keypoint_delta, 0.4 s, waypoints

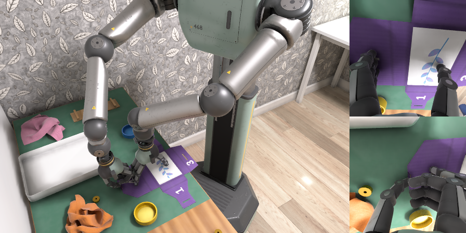R -242 921 697, 12 99 7, 85 -14 51, 0, tips 0 0 145, 23 11 108, 0 11 109, -23 11 108. L -121 927 765, 3 100 1, 86 -3 51, 126, tips 0 76 145, 23 -75 146, 0 -75 146, -23 -75 146. Base. Camera 1705, -1 64 77, 100 2 0

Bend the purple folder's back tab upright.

R505504502500500501500500501t500501499i500500500m500500500r500500500 L500506499500494499515503509t500500500i500506502m500504502r500504501 B500500500
